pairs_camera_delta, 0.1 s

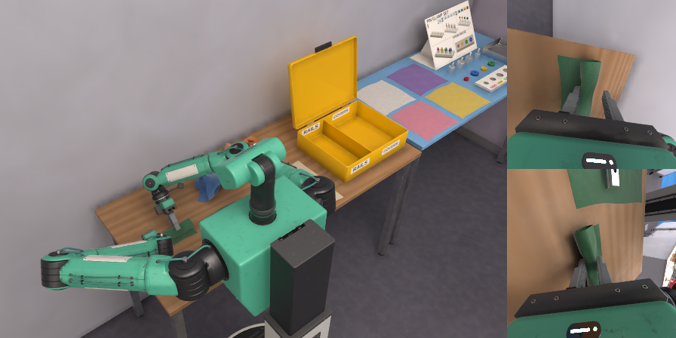R -313 235 1967, 42 90 13, 45 -8 -89, 21. L -412 293 1895, -45 8 89, -42 -90 -13, 43. Base. Camera 1519, -1 -74 -67

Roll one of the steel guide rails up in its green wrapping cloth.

R: position x=+0 y=+0 z=-1 rotation rx=+0.2 ry=-0.6 rz=+0.0 grip=-9 | L: position x=+4 y=-2 z=-9 rotation rx=-1.8 ry=+1.2 rz=-1.2 grip=+3 | base forward=+0 left=+0 turn_left=+0.0
